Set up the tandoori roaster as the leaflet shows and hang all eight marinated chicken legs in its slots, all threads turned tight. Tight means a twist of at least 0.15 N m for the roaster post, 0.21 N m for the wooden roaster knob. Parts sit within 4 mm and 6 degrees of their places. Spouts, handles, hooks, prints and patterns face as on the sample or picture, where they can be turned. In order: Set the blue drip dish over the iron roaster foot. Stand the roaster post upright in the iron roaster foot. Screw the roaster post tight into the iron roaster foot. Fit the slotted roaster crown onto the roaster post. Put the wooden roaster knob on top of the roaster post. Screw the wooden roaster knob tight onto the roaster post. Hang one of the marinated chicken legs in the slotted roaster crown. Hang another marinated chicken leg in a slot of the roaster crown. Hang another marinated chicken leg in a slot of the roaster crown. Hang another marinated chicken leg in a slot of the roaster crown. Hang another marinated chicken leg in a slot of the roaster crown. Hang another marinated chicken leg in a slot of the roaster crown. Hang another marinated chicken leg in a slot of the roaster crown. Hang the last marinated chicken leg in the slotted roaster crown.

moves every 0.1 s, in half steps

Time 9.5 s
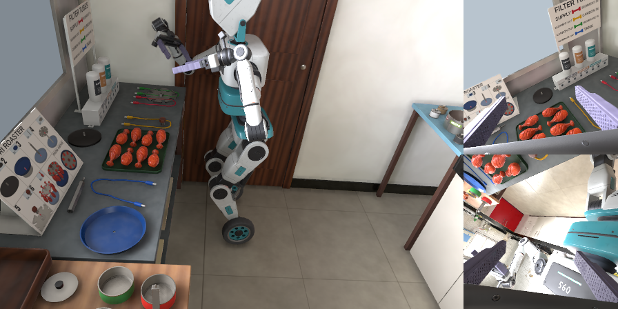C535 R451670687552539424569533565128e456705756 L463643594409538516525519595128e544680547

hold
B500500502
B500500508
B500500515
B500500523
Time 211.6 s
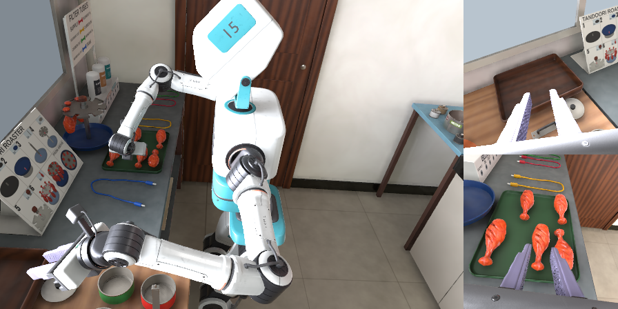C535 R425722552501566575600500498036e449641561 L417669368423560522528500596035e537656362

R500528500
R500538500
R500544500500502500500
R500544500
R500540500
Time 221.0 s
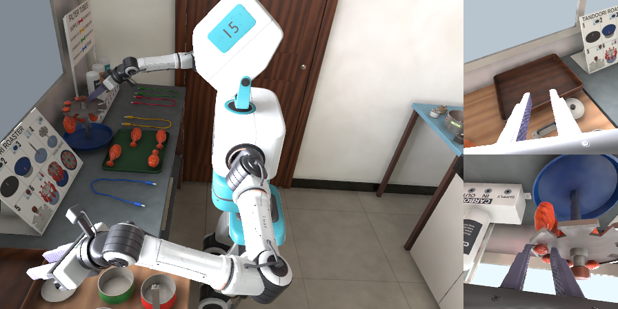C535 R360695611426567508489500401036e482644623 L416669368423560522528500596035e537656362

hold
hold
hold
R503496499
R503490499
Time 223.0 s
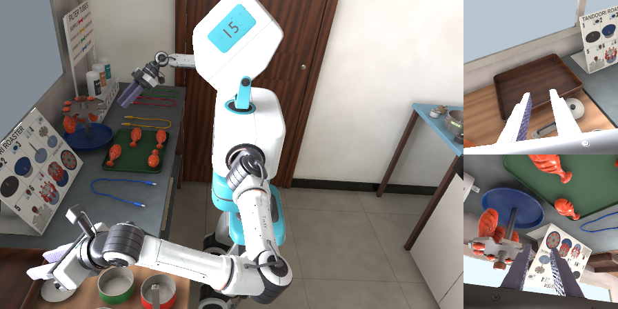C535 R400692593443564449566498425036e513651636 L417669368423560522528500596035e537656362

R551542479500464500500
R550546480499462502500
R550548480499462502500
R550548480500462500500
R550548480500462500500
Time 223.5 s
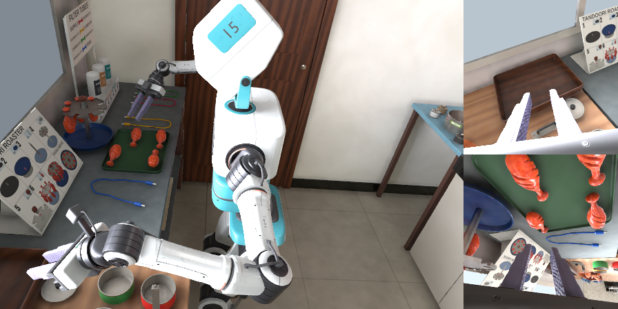C535 R414705588464563431588499452036e513652636 L417669368423560522528500596035e537656362

R550546483499464502500
R550548483499464502500
R550548483500464500500e475502498
R552548484500464500500e472502495
R549544485499464502500e472502495
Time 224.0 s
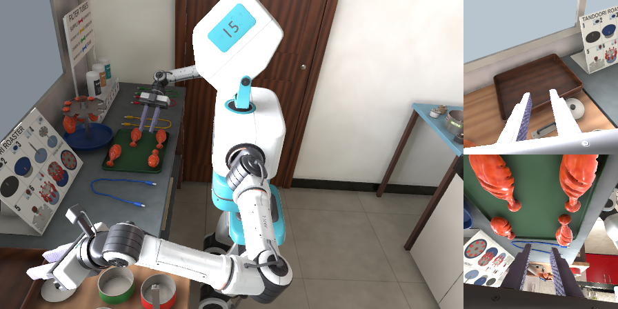C535 R428718583489562422599499485036e508653635 L416669368423560522528500596035e537656362

R548544487499466502500
R539536488500470500500
R533530491500476500500
R523522494500484500500
R514514497500490500500
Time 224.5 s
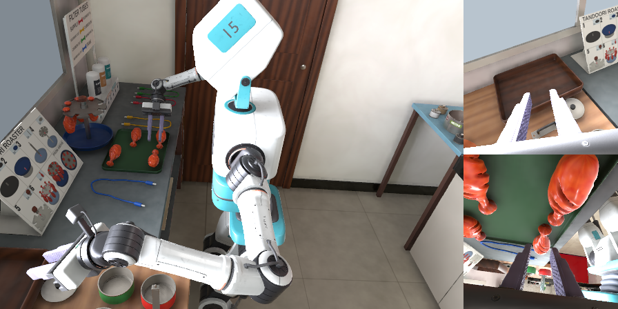C535 R437726581506561421600500507036e503655633 L417669368423560522528500596035e537656362

R506506499
hold
hold
R501506498
R502516494
R502528489500502500500
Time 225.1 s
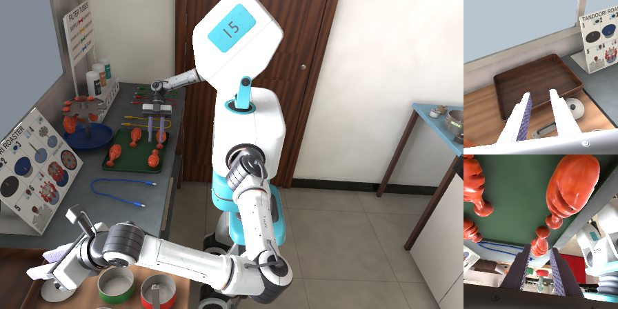C535 R438728580507561421600500509036e502656633 L417669368423560522528500596035e537656362

R502536487
R502540487
R501536488
R500528493500502500500
R501520498
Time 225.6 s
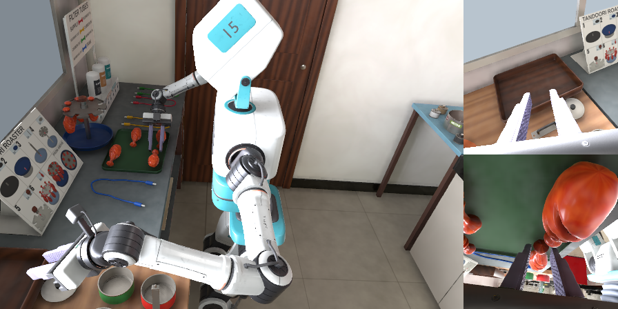C535 R438738577506561421600500507036e499658632 L416669368423560522528500596035e537656362

R500512500
R500506500
R500502500
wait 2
R500500500500500500497
hold
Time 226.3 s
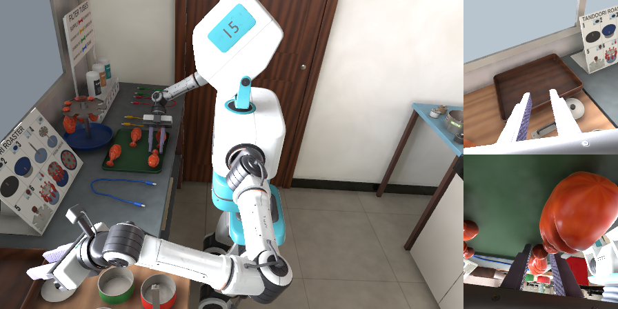C535 R438740577506561421600500507036e499659632 L417669368423560522528500596035e537656362

hold
hold
R500500500500500500497
hold
R500500500500500500497
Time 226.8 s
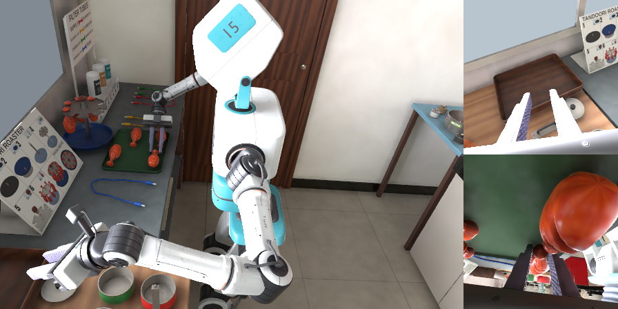C535 R438740577506561421600500507027e499659632 L417669368423560522528500596035e537656362

hold
R500500500500500500497
hold
R500498500503500499500
R500496500506500502500
R499490497513500502500
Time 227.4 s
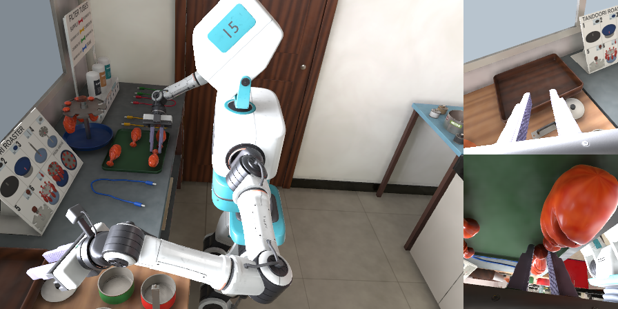C535 R438739577505563423600500507025e499658632 L416669368423560522528500596035e537656362

R501484496522500500497
R500478493529500500500
R501476491532500503500
R501474491532500503500
R501474491532500503500
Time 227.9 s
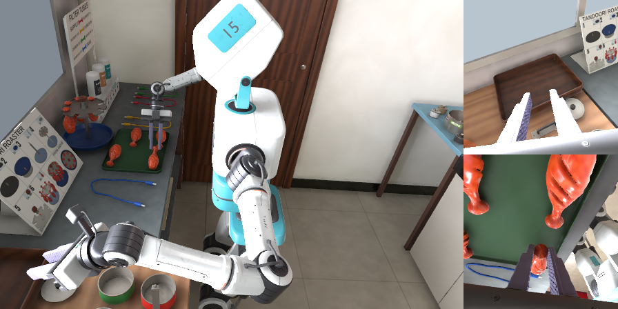C535 R439733575504584446600500507025e504653634 L417669368423560522528500596035e537656362

R500474493535500502500e491478496 Le498500499
R500472493535500502500
R500472493533500501500
R502474494533500501500
R502476494535500502500
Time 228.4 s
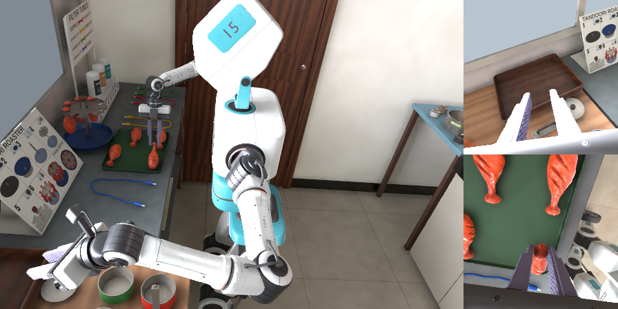C535 R439726573502597474600500507024e499648632 L416669368423560522528500596035e537656362

R500476493535500502500
R499476494535500502500
R501478496535500502500
R501478496533500501500e445466463
R501480496533500501500e444464457
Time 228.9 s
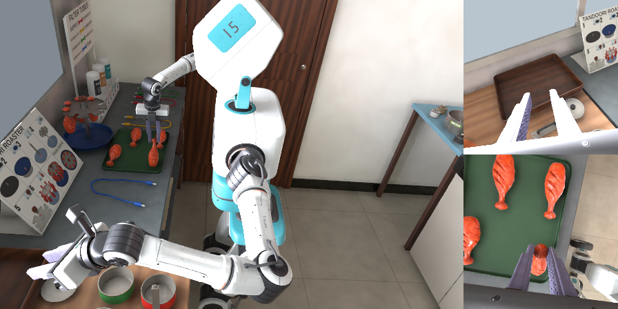C535 R439719571500599511600500507024e485640624 L416669368423560522528501596035e537656362

R501482496534500504500
R501482496534500504500
R499476497535500502500
R501472498535500502500
R501466498535500502500
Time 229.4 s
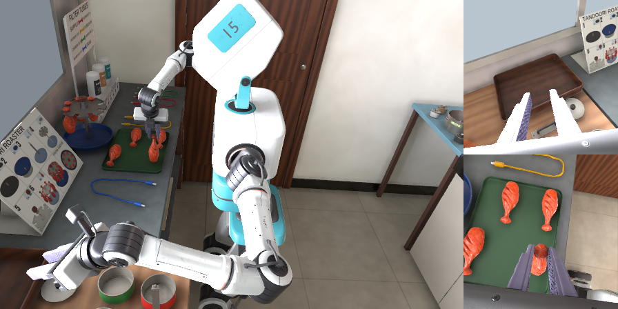C535 R439714571497591541600500507024e470632609 L416669368423560522528500596035e538656362

R501460498535500502500
R499458497535500502500e465462428
R499456497533498501500e473454426
R500460500528500502500e483460436
R502472501518500502500e493470454
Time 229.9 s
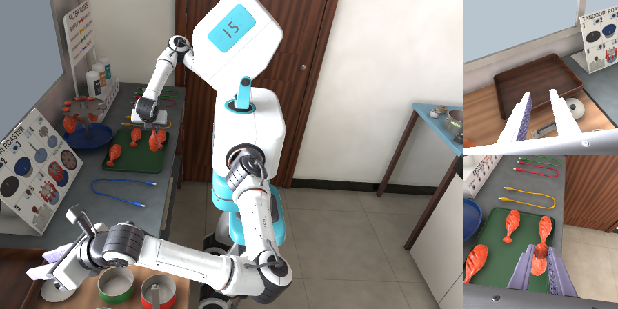C535 R439702570495572569600500507024e461622591 L417669368423560522528500596035e537656362

R502484501512500501500e496482473
Re499490487
hold
R498500499
hold
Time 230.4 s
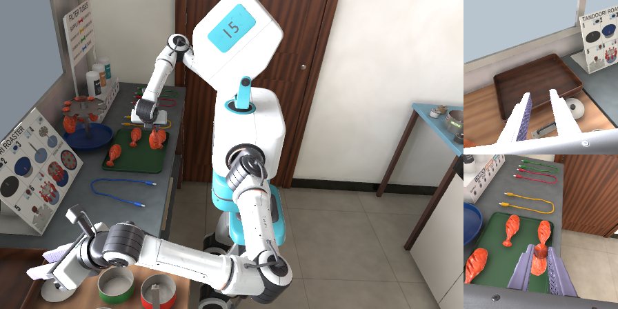C535 R439701571495570571600500507024e461620587 L417669368423560522528500596035e537656362

R493496500500498500500
R479488498500492500500
R457480495500486500500
R434472491500480500500
R416472489500472500500
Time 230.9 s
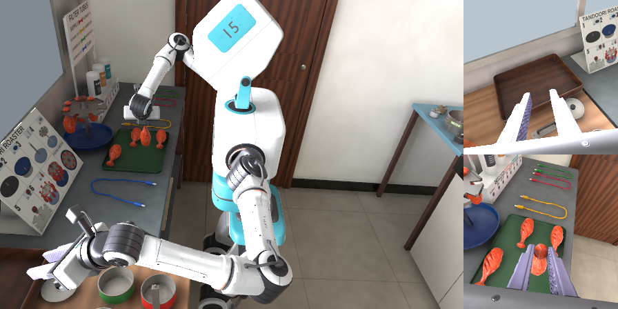C535 R427696569486570570598500520024e461618586 L416669368423560522528500596035e537656362

R404480488500470500500
R399490489500470500500
R397498488500468500500
R397500488499468502500
R395500487497468501500
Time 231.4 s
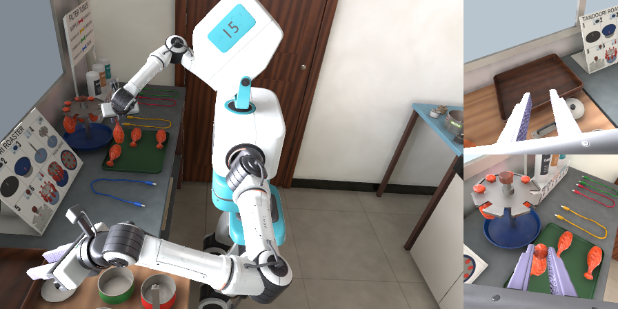C535 R399694566467571563588499547024e459620583 L416669368423560522528500596035e537656362

R395500487498468499500e490510486
R395500487500468500500
R395500487499468502500
R395500487499468502500
R400500490499470502500
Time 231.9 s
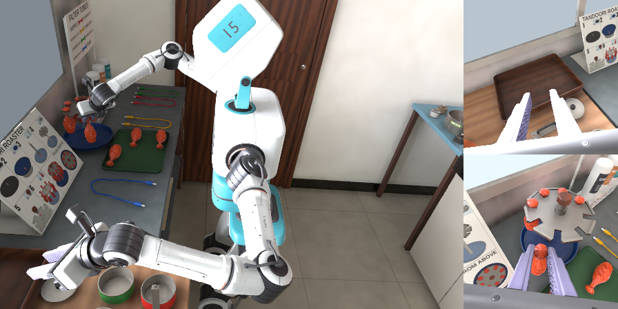C535 R370694563451572550571499570024e456625579 L416669368423560522528500596035e537656362

R409500496499472502500
R426500505499476502500
R448500516499482502500
R471500524500490500500
R491500528500496500500
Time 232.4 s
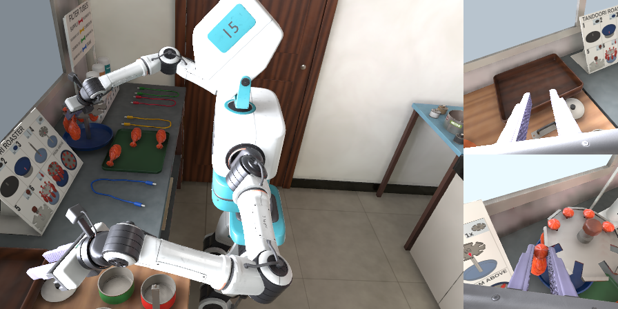C535 R356694566444572542559499581024e454630579 L416669368423560522528500596035e537656362

R500500532
R502500536
R504502534
R504504527
R503506517
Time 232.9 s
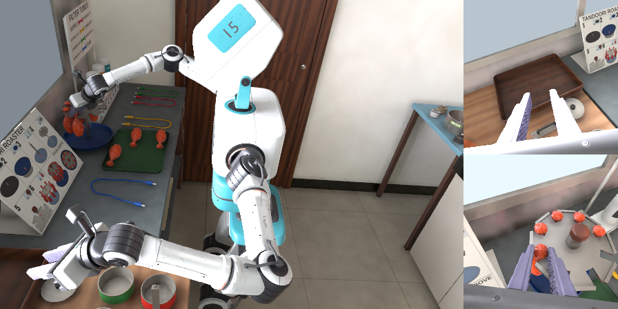C535 R356695574444572541559500581024e456630586 L416669368423560522528500596035e537656362

R502504508
R501504503500500500511
hold
R500500500
hold
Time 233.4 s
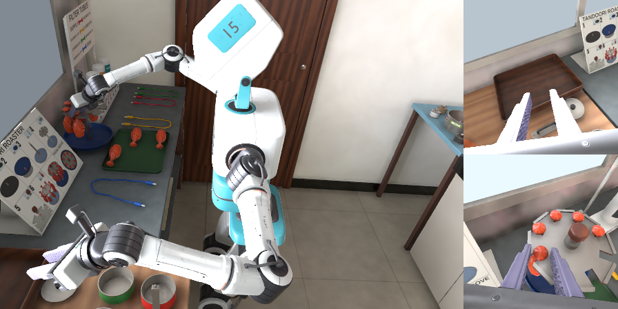C535 R356696576444572541559500581035e457630587 L417669368423560522528500596035e537656362

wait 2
R500494500
R501490498
R505486496500502500500
R512484493500506500500
R519484486502512501500
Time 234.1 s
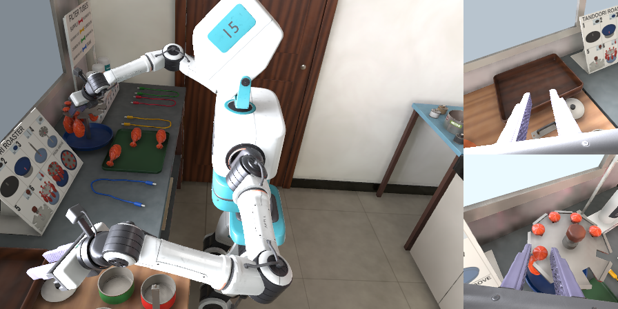C535 R358693575445572542560500580035e457629586 L416669368423560522528500596035e537656362

R528490480502518501500
R540502474502524501500
R550512469502530501500
R554522467504532501500
R552528466504532501500
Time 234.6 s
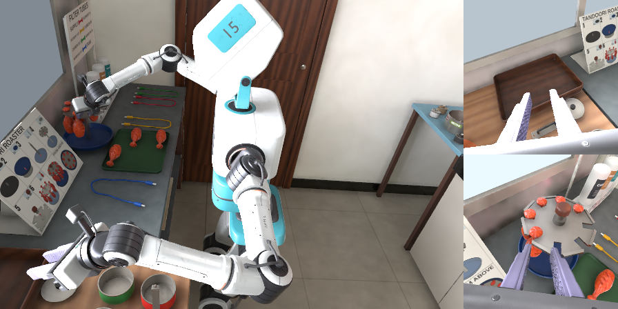C535 R368693568454570554576500565035e454628577 L417669368423560522528500596035e537656362

R549532468502534501500e485512444
R546538471502534501500
R545544473503534499500
R544550474503534499500
R541552475503534502500
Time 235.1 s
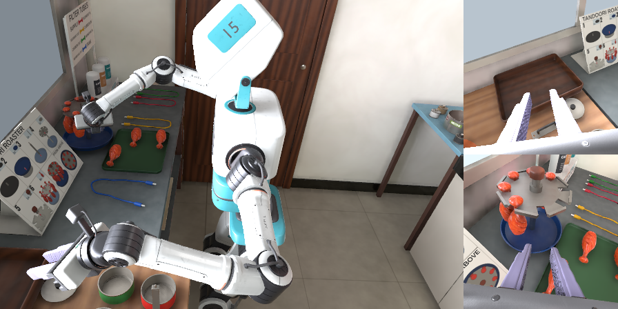C535 R382705559475568569594499535035e450635562 L416669368423560522528500596035e537656362

R540554474503532502500
R538552475502532501500
R537550477502530501500
R532542478502526501500
R527534482502520501500
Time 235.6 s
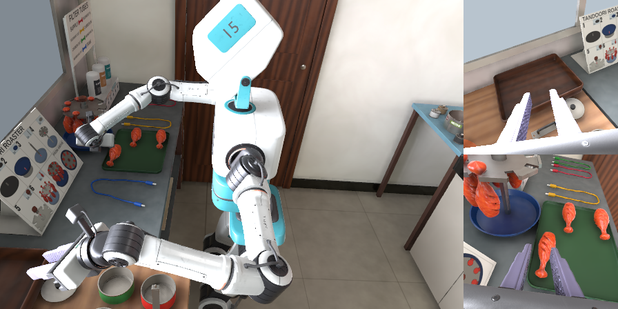C535 R392719553496566575600500506035e449649548 L416669368423560522528500596035e537656362

R518522488502514501500
R509514494500508500500
R504506498
hold
R500500500500500500500
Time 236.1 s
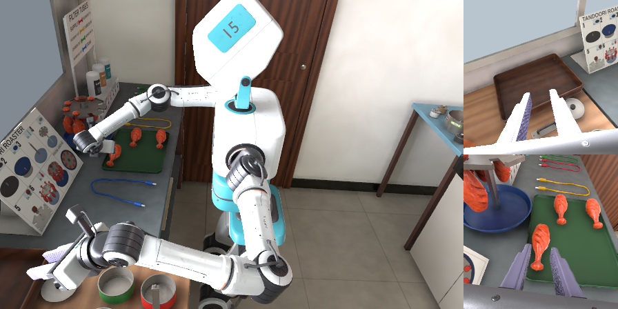C535 R395722551501566575600500499035e450653545 L417669368423560522528500596035e537656362

hold
hold
R500508500
R500518500500502500500
R500532500
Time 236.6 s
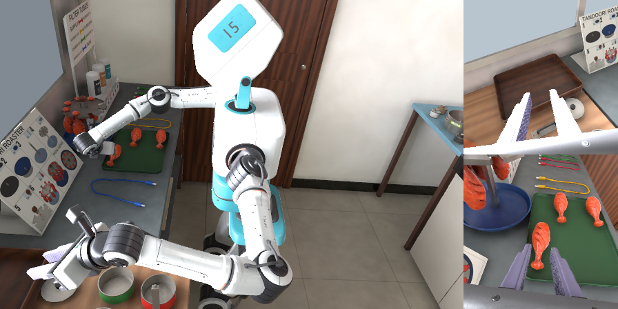C535 R395725551502566575600500498035e450655544 L417669368423560522528500596035e537656362

R501542498500502500500
R500548500500502500500
R502546501500502500500
R503536499500502500500
R501524498
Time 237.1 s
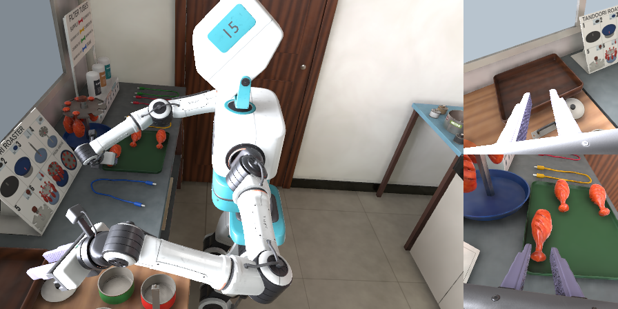C535 R396736551504566575600499495035e452665539 L417669368423560522528500596035e537656362

R501514498
R500506500
R502508501
R500512500
R500510500
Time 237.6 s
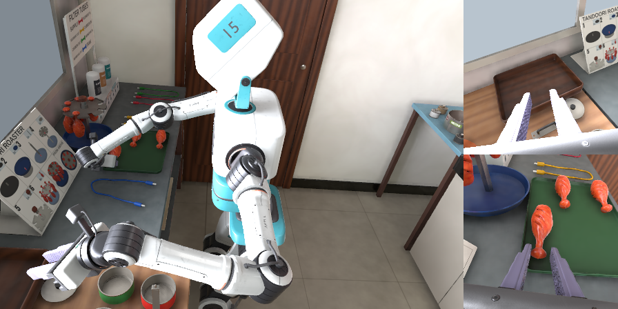C535 R396739551504566575600500495035e453668537 L417669368423560522528500596035e537656362

R501506498
hold
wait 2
R499500502500500500497
hold
R500500500
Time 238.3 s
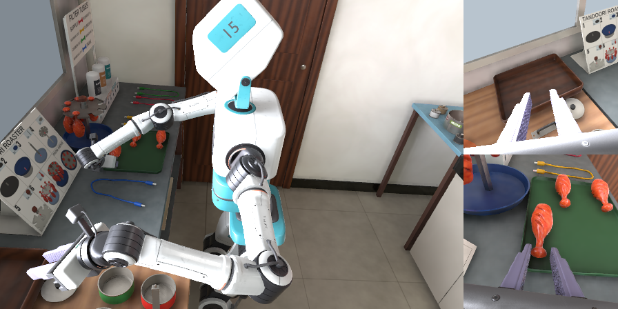C535 R396740551504566575600500496035e453668537 L417669368423560522528500596035e537656362

hold
R501500498500500500497
hold
R500500500500500500497
hold
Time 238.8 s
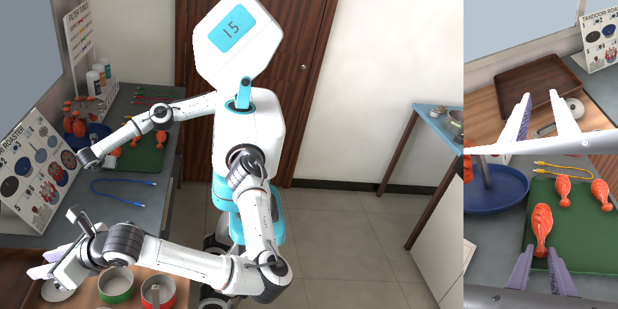C535 R396740551504566575600500496027e453668537 L417669368423560522528500596035e537656362

R499500502500500500497
hold
R500498500499500502500
R500496500494500501500
R498490503487500501500e482470551
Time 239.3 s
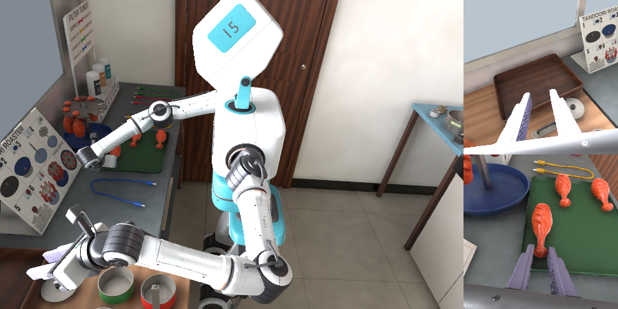C535 R396739551503567574600500496025e452666539 L416669368423560522528500596035e537656362

R498484506478500500497
R499480509470500501500
R502476508466502501500
R502474508466502501500
R502474508466500501500
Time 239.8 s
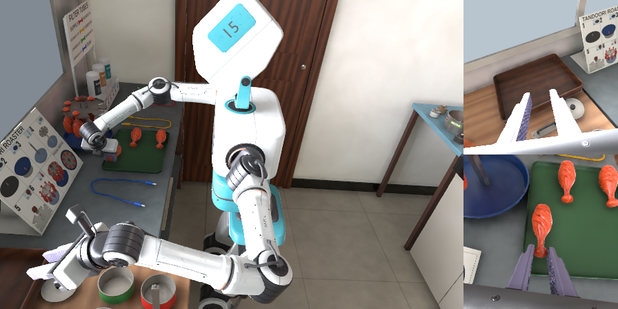C535 R396734553502585553600500495025e448653563 L416669368423560522528500596035e538656362

R502474508464500502500
R500474507463500501500
R501474506464500500500
R501474506466500501500
R501474506466502501500
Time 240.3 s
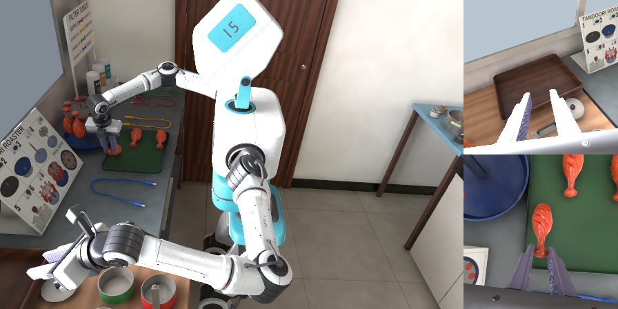C535 R396727554501597524600500496025e453647587 L416669368423560522528500596035e538656362

R500476507466502501500
R501478506466500501500
R501478506466500501500
R499480504466500501500
R501480503464500502500
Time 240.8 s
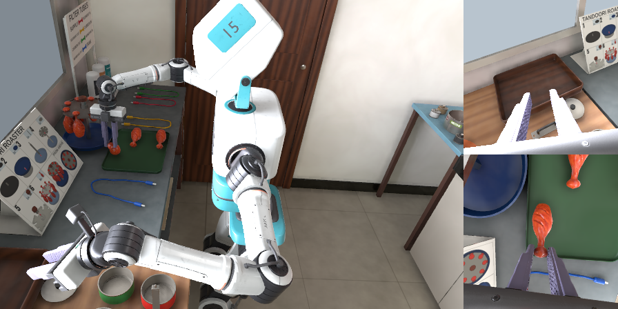C535 R396720556500599488600500495025e461648602 L417669368423560522528500596035e538656362

R501482503463500501500
R501482503464500500500
R499478502466500501500
R501472503464500502500
R501466503464500502500
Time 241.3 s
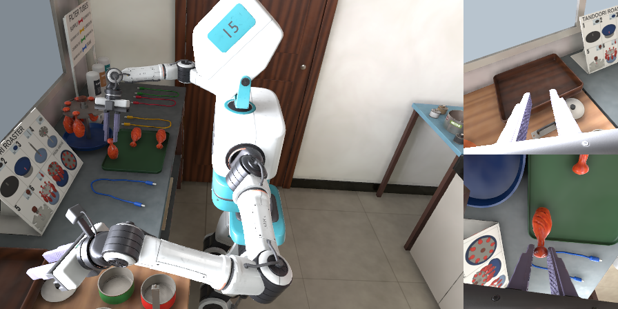C535 R396715557498591458600500496025e469654612 L416669368423560522528500596035e538656362

R500458500466500501500
R500456500466500501500
R500454500467500502500
R500458500473500501500
R500470500480500501500
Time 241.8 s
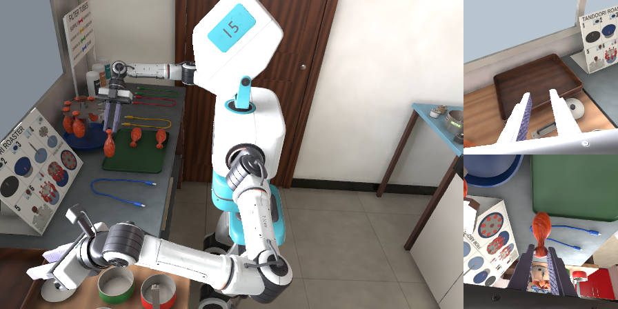C535 R396703557497571429600500496025e472657615 L417669368423560522528500596035e538656362

R500484500489500502500
hold
hold
hold
hold
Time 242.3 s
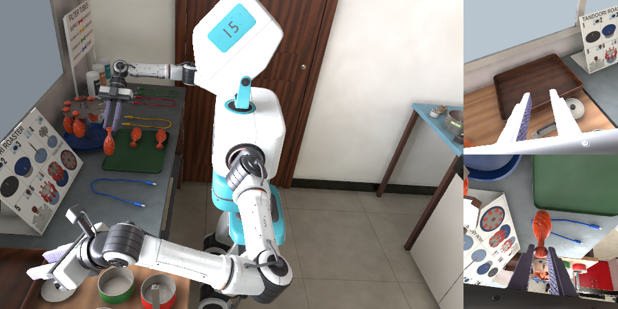C535 R396701557497567426600500496025e473658616 L416669368423560522528500596035e538656362

R498492511501506498500
R496486524501512498500
R494476544501520498500
R492472562504528498500
R489474573505532496500
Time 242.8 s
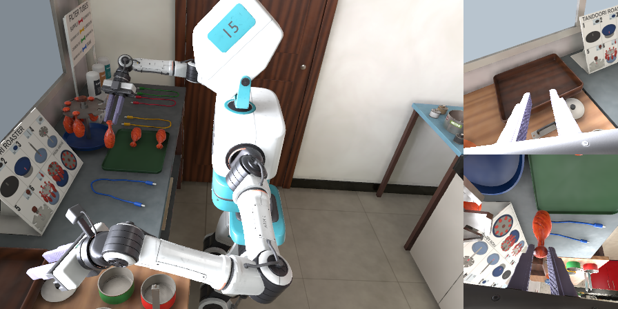C535 R395697566487569429598499481025e478655621 L416669368423560522528500596035e538656362

R489482577505532496500e537480528
R488490581505534496500
R489496584505534496500
R489500584506534495500
R485500582506534495500
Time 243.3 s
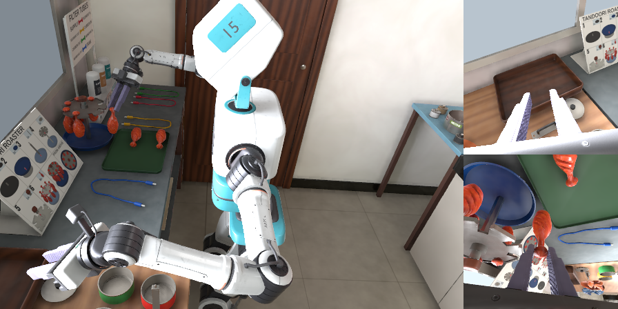C535 R391694589468574440587497450025e488652627 L417669368423560522528500596035e538656362

R481498581507534497500
R478498579507534497500
R473498569505530496500
R465498556505528496500
R463498533504520498500
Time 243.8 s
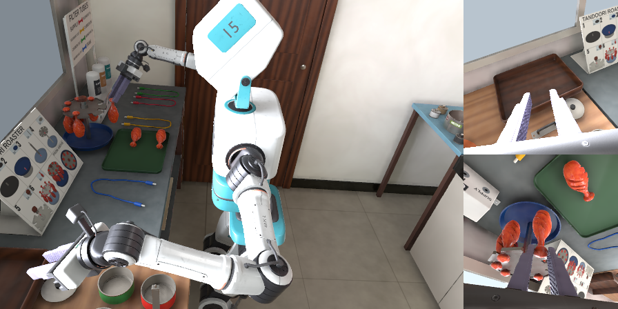C535 R384694609456578456568497426025e488651627 L416669368423560522528500596035e538656362

R466498511503512499500
R470498494502506501500
R474498482
R474500478
R476502479
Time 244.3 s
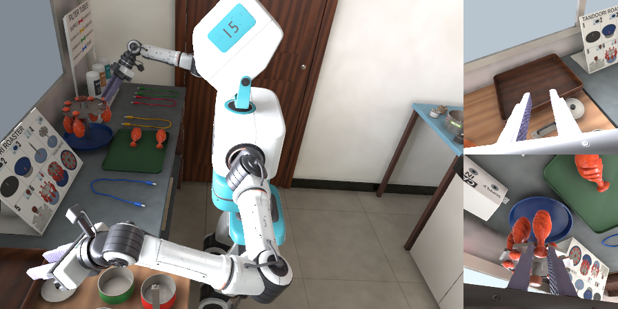C535 R377694608453579460563498423025e481650623 L416669368423560522528500596035e538656362

R478504483
R483504486
R491504492
R497504498500502500511
hold
